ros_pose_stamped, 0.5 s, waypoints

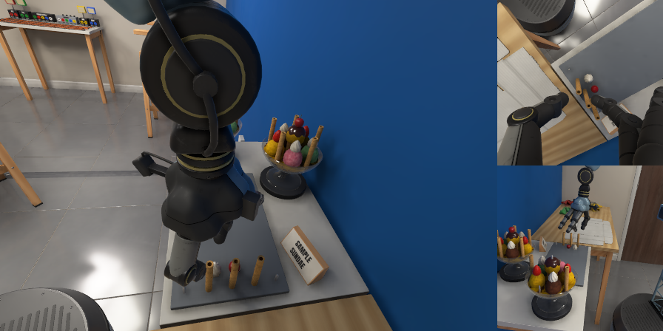R 584 -221 141, 6 3 -100, 78 62 6, 40, tips 0 -33 176, 30 125 157, 0 30 178, -30 125 157. Camera 508 -415 462, 44 68 -59, 88 -46 12
pose: {position: {x: 0.5841, y: -0.2210, z: 0.1414}, orientation: {x: 0.437, y: 0.899, z: 0.027, w: 0.018}}
gripper: {position: 0.0399}
thumb: {thumb_x: 0.0000, thumb_y: -0.0330, thumb_z: 0.1758}
index: {index_x: 0.0303, index_y: 0.1247, index_z: 0.1570}
middle: {middle_x: 0.0000, middle_y: 0.0302, middle_z: 0.1782}
ring: {ring_x: -0.0303, ring_y: 0.1245, ring_z: 0.1571}

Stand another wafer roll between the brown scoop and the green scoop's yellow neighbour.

pose: {position: {x: 0.5850, y: -0.2214, z: 0.1055}, orientation: {x: 0.437, y: 0.899, z: 0.027, w: 0.018}}
gripper: {position: 0.0283}
thumb: {thumb_x: 0.0000, thumb_y: -0.0266, thumb_z: 0.1758}
index: {index_x: 0.0303, index_y: 0.1247, index_z: 0.1571}
middle: {middle_x: 0.0000, middle_y: 0.0236, middle_z: 0.1782}
